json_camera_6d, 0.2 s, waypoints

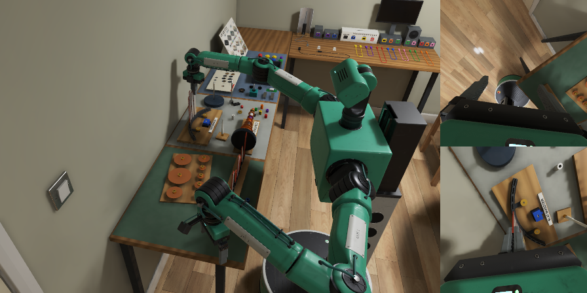R -144 -304 1873, -1 79 62, 86 32 -40, 3. L -20 285 982, -1 78 62, -46 -55 69, 110. Base. Camera 1116, 1 -78 -62
{"right": {"position": [-0.144, -0.304, 1.873], "rotation": [0.510, -0.527, 0.680, 0.860, 0.319, -0.397], "gripper": 0.003}, "left": {"position": [-0.020, 0.285, 0.982], "rotation": [-0.887, 0.281, -0.365, -0.461, -0.552, 0.695], "gripper": 0.110}, "base": [0.000, 0.000, 0.000]}

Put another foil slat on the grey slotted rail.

{"right": {"position": [-0.145, -0.301, 1.874], "rotation": [0.510, -0.527, 0.680, 0.860, 0.319, -0.397], "gripper": 0.000}, "left": {"position": [-0.020, 0.285, 0.982], "rotation": [-0.887, 0.281, -0.365, -0.461, -0.552, 0.695], "gripper": 0.110}, "base": [0.000, 0.000, 0.000]}
